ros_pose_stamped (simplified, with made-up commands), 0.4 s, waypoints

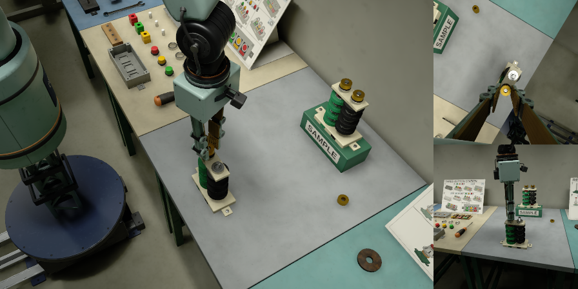R 426 -502 183, 0 0 -100, -93 -37 0, 32. Camera 159 -1014 970, 29 52 -81, 87 -49 0
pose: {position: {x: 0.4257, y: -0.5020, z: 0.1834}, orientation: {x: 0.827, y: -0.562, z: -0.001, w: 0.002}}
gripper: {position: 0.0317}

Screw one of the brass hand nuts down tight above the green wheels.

pose: {position: {x: 0.4248, y: -0.5027, z: 0.1826}, orientation: {x: 0.814, y: -0.580, z: -0.001, w: 0.001}}
gripper: {position: 0.0200}
